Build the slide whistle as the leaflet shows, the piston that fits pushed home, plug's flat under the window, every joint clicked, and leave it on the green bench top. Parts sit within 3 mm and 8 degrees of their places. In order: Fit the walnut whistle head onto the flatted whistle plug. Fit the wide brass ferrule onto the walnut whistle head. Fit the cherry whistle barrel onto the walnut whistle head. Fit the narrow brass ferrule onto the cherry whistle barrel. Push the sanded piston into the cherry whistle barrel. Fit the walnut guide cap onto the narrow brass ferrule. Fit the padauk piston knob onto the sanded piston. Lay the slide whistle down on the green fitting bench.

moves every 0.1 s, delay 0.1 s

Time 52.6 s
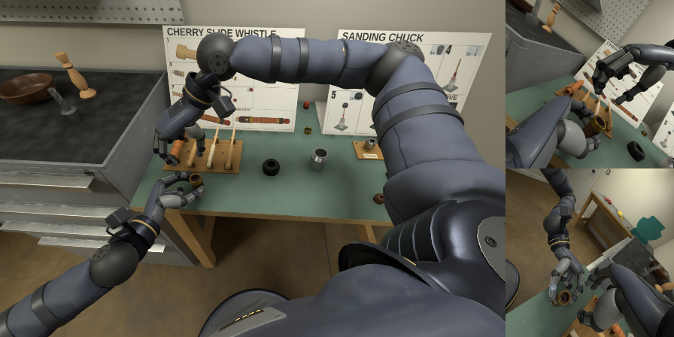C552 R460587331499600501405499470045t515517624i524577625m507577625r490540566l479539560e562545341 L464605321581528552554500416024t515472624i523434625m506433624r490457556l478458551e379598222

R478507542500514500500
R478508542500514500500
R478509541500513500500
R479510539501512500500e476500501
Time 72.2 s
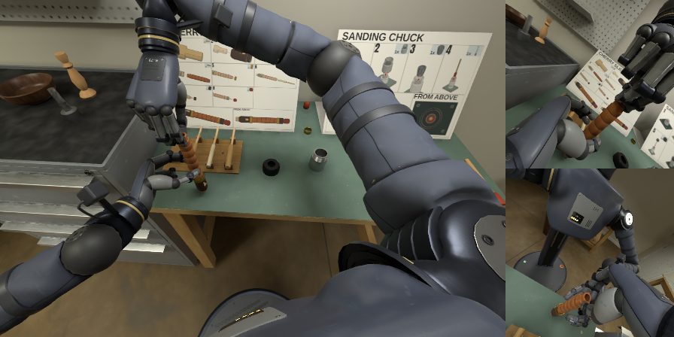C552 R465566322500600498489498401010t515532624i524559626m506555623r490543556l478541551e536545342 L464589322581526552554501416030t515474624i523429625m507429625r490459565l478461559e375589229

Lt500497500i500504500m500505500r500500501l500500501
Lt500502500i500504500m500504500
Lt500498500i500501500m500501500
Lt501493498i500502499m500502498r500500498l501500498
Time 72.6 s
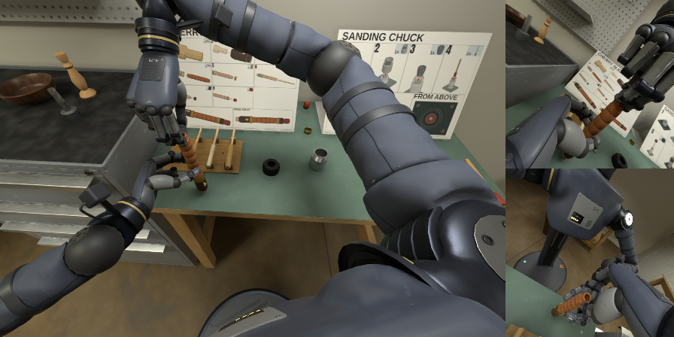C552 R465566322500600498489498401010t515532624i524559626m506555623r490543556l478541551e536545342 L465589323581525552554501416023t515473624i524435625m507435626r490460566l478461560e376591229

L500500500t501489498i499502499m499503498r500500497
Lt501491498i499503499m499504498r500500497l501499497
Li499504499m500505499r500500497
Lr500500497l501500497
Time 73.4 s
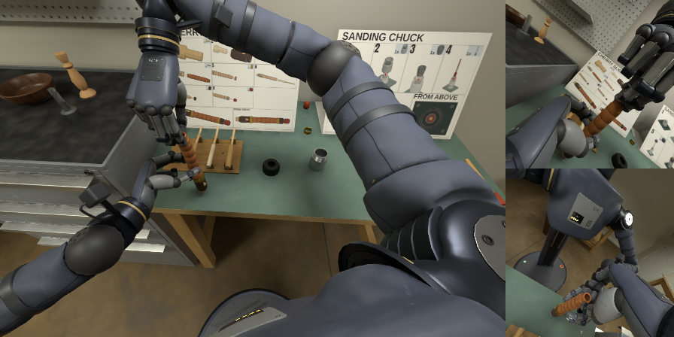C552 R465566322500600498489498401010t514532624i524558626m506555623r490543556l478541551e536545342 L465589323581525552554501416020t515471624i523435625m507435625r490460560l479460554e376591229

Lr500499498l500499498
hold
Rt500509498i499495498m500496498
Rt500503499i500498499m500498499 Lr499499499l500499499
Rt500499500i500501500m500501500
Rt500498500i500503500m500502500
Rt500497500i500504500m500504500 Lr500499499
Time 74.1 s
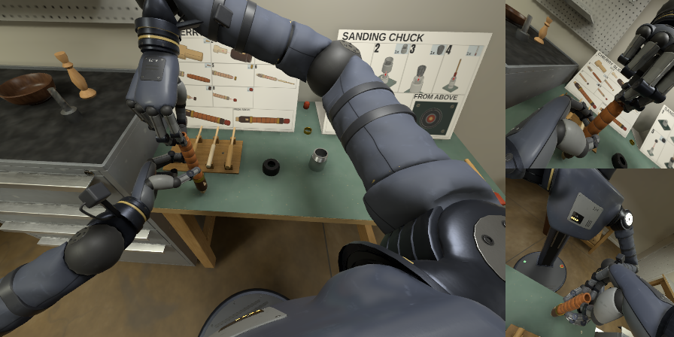C552 R465566322500600498489498401012t514530624i524559625m506555623r490543556l478541551e536545342 L465589323581525552554501416020t515471624i523435625m507435625r490458557l478458551e376591229

Rt500496500i500504500m500505500
Rt500490500i500512500m500515501r500498503l500499501
Rt501493500m500514502r500499503l501498505
Rr500498506l501499504
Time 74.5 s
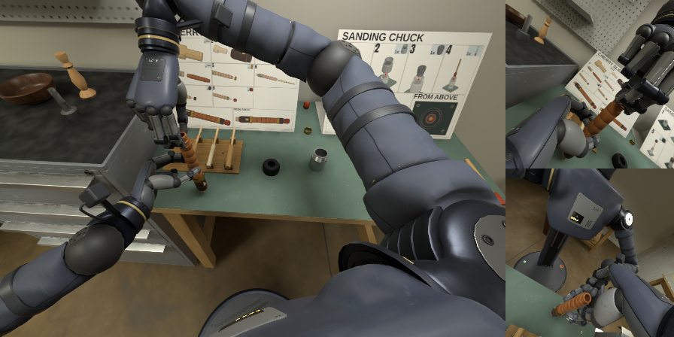C552 R465566322500600498489498401029t514523625i524568625m506566624r490542558l478541552e536545342 L465589323581525552554501416020t515471624i523435625m507435625r490458556l478458551e376591229

Rr500499503
Rl500500502
Rr500500502
Rr499500503l500500502
Rr500500502l500500502
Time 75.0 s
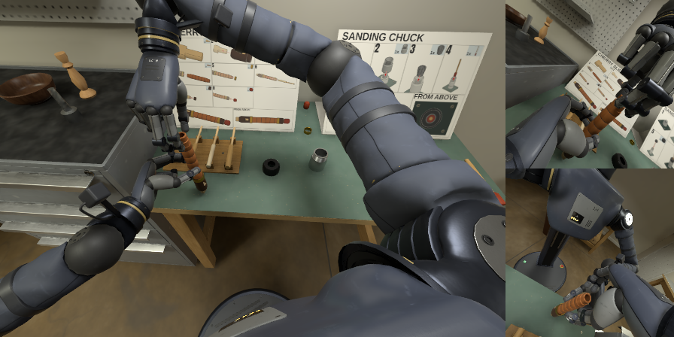C552 R465566322500600498489498401037t515520624i524573625m506572625r490541563l478540557e536545342 L465589323581525552554501416020t515471624i523435625m507435625r490458556l478458551e376591229

R500498500r500500502
R500488500l500500501
R502478501500501500500l501500501
R508482505500506500500r500499501e511487500 L500500500
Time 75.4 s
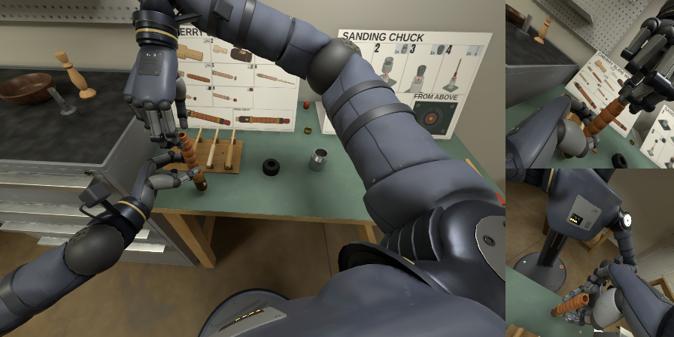C552 R465562322500600498489498401037t515520624i524573625m506572625r490541565l478540559e536544342 L465589323581525552554501416020t515471624i523435625m507435625r490458556l478458551e376591229

R514492510500512500500e523494502
R520503515500516500500
R522510517500518500500
R523512517500518500500
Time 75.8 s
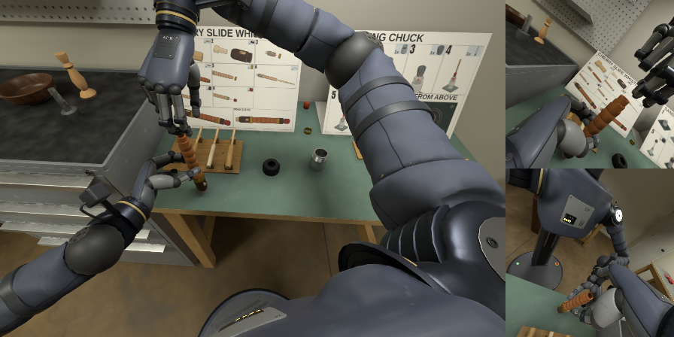C552 R471560327500600498470498405037t515520624i524573625m506572625r490540566l479540559e544541342 L465589323581525552554501416020t515471624i523435625m507435625r490458556l478458551e376591229

R522511516500518500500
R522511516500518500500
R523512516500519499500e538505494
R523512517500519499500e538504492
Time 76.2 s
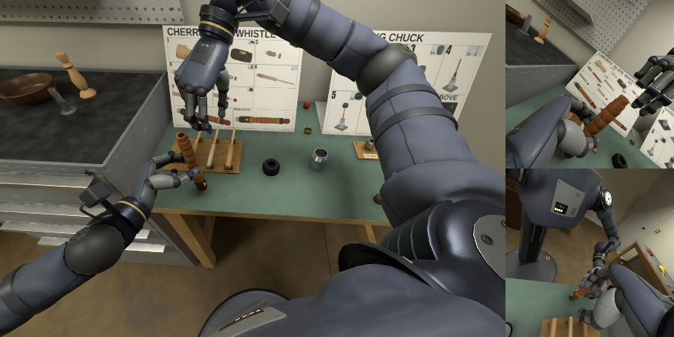C552 R481565334499600498445498416037t515520624i524573625m506572625r490540566l479540559e560546341 L465589323581525552554501416020t515471624i523435625m507435625r490458556l478458551e376591229

R522512516500518500500e535505491
R522512516500518500500e533507490
R522512516500518500500e533504488
R522511517500518500500e532505487
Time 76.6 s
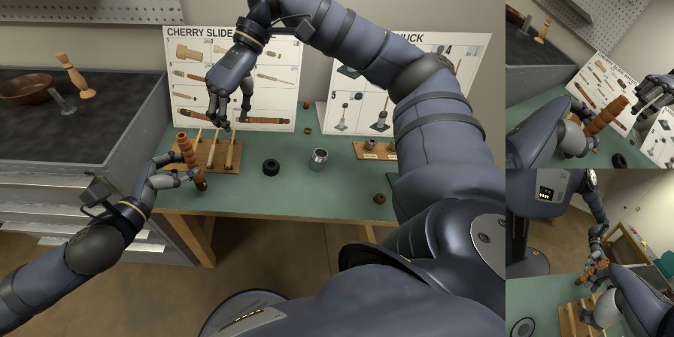C552 R491571341499600498424498435037t515520624i524573625m506572625r490540566l479540559e576548337 L465589323581525552554501416020t515471624i523435625m507435625r490458556l478458551e376591229

R523511517500518500500e530504486
R522512516500518500500
R522512516500518499500
R522512516500518499500
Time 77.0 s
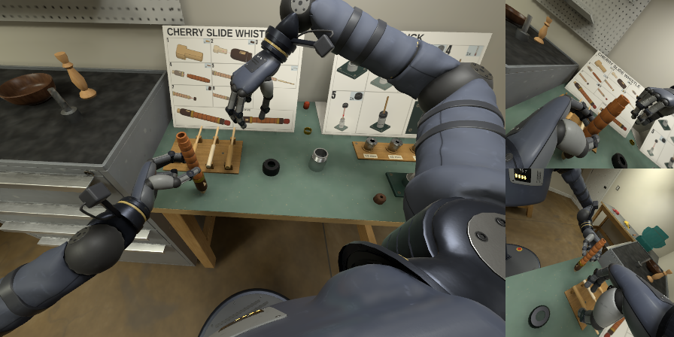C552 R500576348499600498409498458037t515520624i524573625m506572625r490540566l479540559e588549331 L465589323581525552554501416020t515471624i523435625m507435625r490458556l478458551e376591229

R522512517500519500500 Lt499491498i500503500r500499500
R522512516501519500500
R523511516501518500500
R523512516500518500500
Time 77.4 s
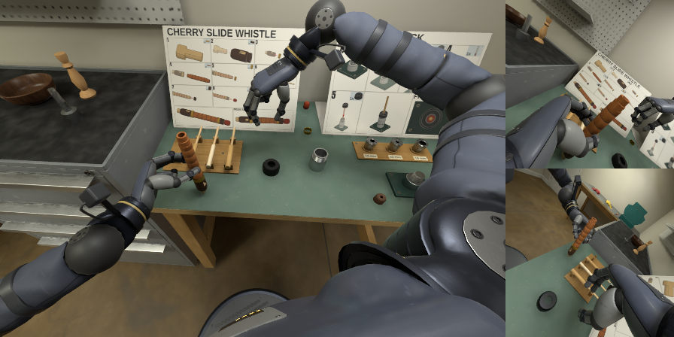C552 R510581355499600499401499484037t515520624i524573625m506572625r490540566l479540559e599551324 L465589323581525552554501416020t515470624i523435625m507435625r490457556l478458551e376591229

R522512516500518499500
R522512517500518499500
R522512517500518500500
R522512516501519500500
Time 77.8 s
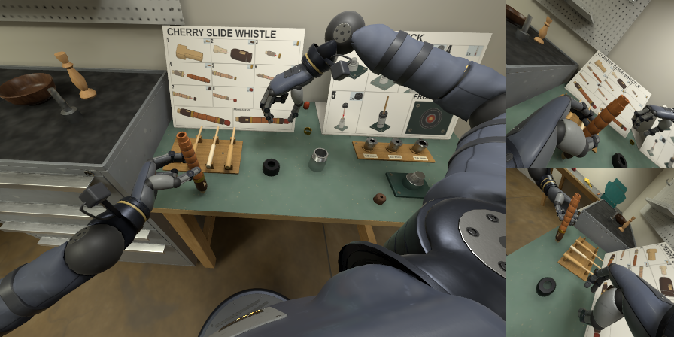C552 R520586363499600499401500512037t515520624i524573625m506572625r490540566l479540559e606552318 L465589323581525552554501416020t515470624i523435625m507435625r490457556l478458551e376591229

R522511516501519500500
R522511516500518500500
R522512517500518499500
R522512517500518499500
